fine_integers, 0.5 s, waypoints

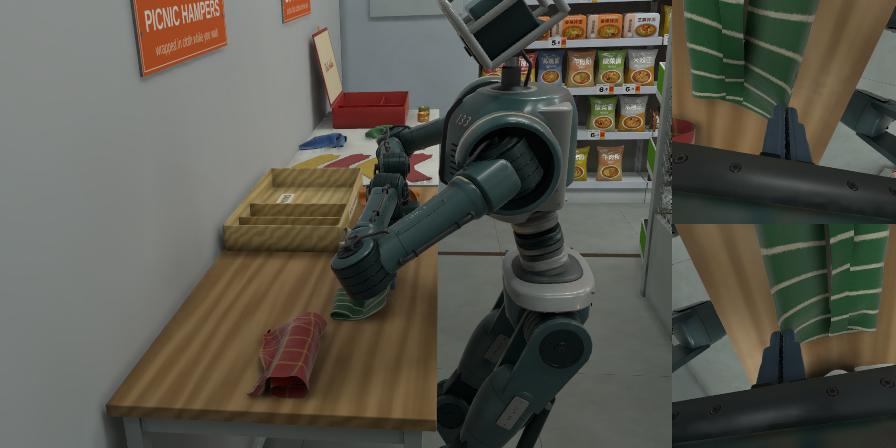R 265 -104 76, -1 1 -100, 100 -1 -1, 2. L 271 66 76, 0 -1 -100, -100 1 0, 2. Base. Camera 175 1444 706, 14 -93 -34, -99 -13 -4
26550,-10448,7588,-22227,-21982,25,182,27071,6566,7607,22107,-22281,85,190,0,0,0

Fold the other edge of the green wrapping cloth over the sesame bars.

30567,-10534,9940,-22253,-21977,49,96,31071,6573,9880,22116,-22291,59,191,-7,25,1
